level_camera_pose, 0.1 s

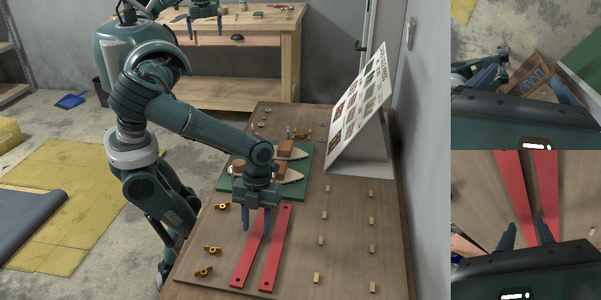R 23 683 725, -6 98 -17, 94 0 -35, 42. L -117 443 1622, -1 100 0, 97 1 22, 110. Base. Camera 730, -4 53 85, 100 8 0
R506671431494598483594500465042 L471611655499600500597501522110 B500500500

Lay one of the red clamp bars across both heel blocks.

R504673429494598483594500465042
